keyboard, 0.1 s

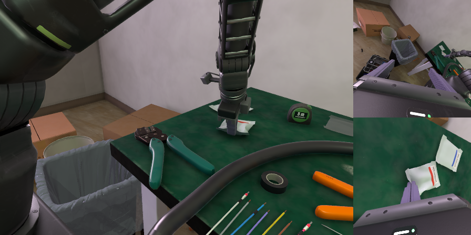R 178 362 635, 18 92 36, 41 -40 82, 1. L -591 104 228, 39 61 68, 91 -38 -18, 110. Camera 1137, 1 45 89, 100 -2 0

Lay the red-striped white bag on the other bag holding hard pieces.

R> r8 w1 i3 l2 x1
